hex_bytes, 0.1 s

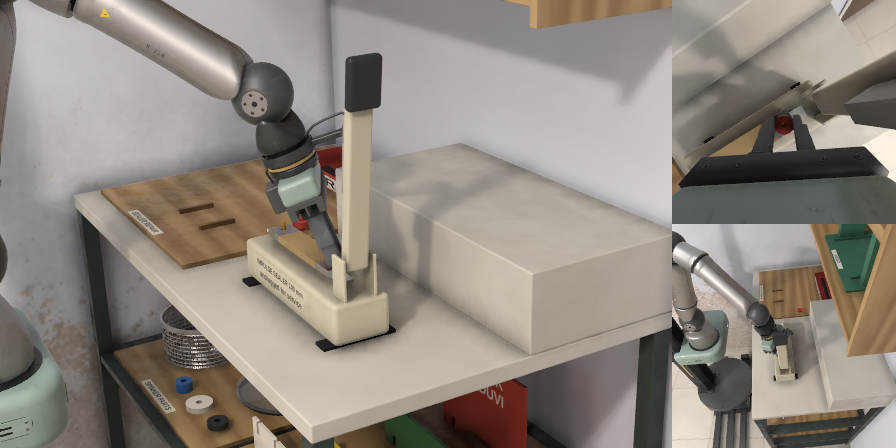R -27 543 1329, 34 94 1, 1 0 -100, 25. Base. Camera 645, -1 36 93, 100 4 0

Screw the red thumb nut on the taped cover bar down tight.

8017FE7FE7467FC9C0D4B800800800
